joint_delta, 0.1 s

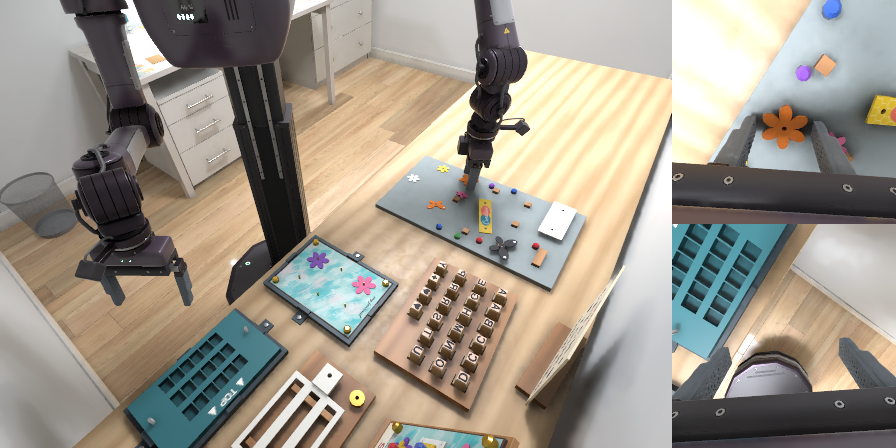R joints 13 -1 -16 94 -19 -99 35, 519 -104 110, 17 -6 -98, -1 -100 6, 110. L joints 71 114 -125 103 -37 -3 -24, 135 555 30, 0 0 -100, 99 -16 0, 56. Torso joints 839. Base. Camera 876 243 646, -69 -4 -72, 0 100 -5

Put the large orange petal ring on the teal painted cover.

L500500500500500500500484 B500500500
